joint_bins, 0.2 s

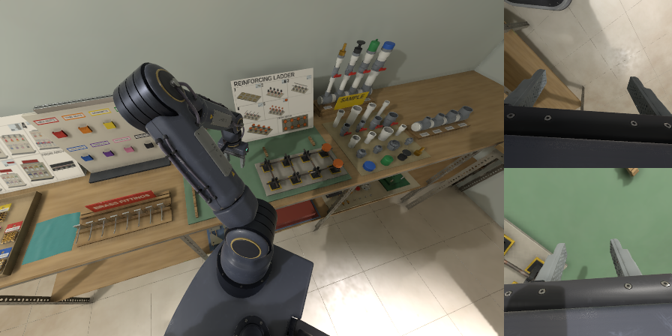R joints -9 40 -81 115 45 46 -3, 266 -482 104, -1 0 -100, 100 2 -1, 58. L joints 14 -5 -4 113 -21 67 -11, 316 363 263, 0 0 -100, 0 100 0, 110. Torso joints 521. Base. Head -66 54. Camera 1 -67 745, 24 -53 -81, -91 -41 0

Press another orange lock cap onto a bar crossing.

111 142 130 119 132 136 150 135 128 128 128 128 128 128 128 255 128 128 128 128 128 128
